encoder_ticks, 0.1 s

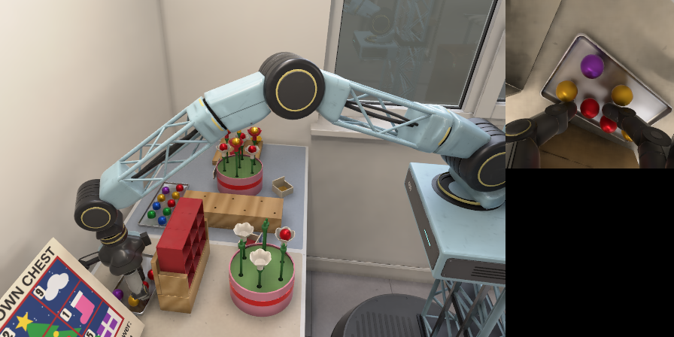R joints -14 64 10 61 -14 66 84, 845 247 33, -14 -11 -98, 53 -85 2, 35, tips 0 -30 176, 30 125 157, 0 28 178, -30 124 157. Torso joints 485. Base. Camera 473 820 786, 13 -83 -54, -99 -16 0
1890,2771,2160,2746,1894,2797,3002,35,0,-30,176,30,125,157,0,28,178,-30,124,157,485,0,0,2048

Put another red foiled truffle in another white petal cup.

1890,2771,2160,2747,1893,2796,3002,23,0,-25,176,30,124,158,0,22,179,-30,124,157,485,0,0,2048
